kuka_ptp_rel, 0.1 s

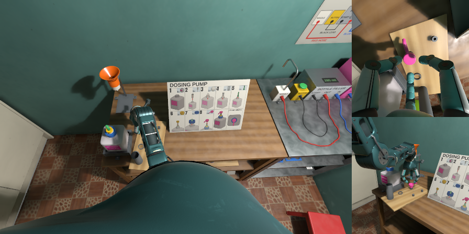R joints -28 19 75 14 -53 158, 506 248 81, 6 3 -100, -70 -71 -7, 44, tips 0 -30 152, 26 15 153, -26 15 153. Torso joints 757. Base. Head 8 58. Camera 99 10 878, 52 7 -85, 14 -99 0

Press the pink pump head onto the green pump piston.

PTP_REL {A1 -0.13, A2 0.80, A3 -2.07, A4 -0.16, A5 0.84, A6 0.47}
GRIP(44.7)
